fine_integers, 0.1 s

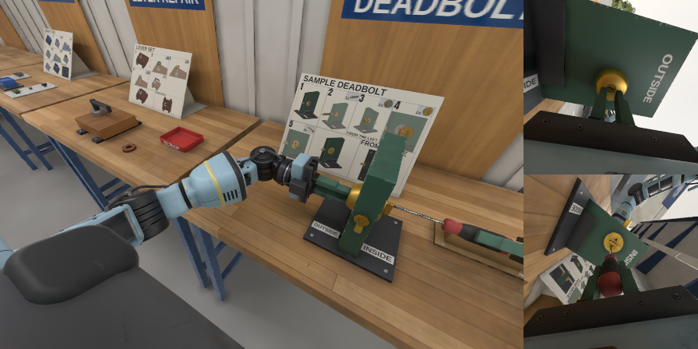R 578 -184 141, -1 100 -3, -76 1 65, 29. L 557 63 141, -2 -100 0, 0 0 100, 15. Base. Camera 172 42 491, 65 39 -65, 52 -86 0
57798,-18375,14137,-8007,17371,16952,2882,55682,6282,14084,15714,-150,-148,1537,0,0,0

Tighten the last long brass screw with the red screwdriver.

57831,-17745,14119,-7891,17378,16933,0,55673,6274,14075,15702,-155,-157,1547,-1,2,-1
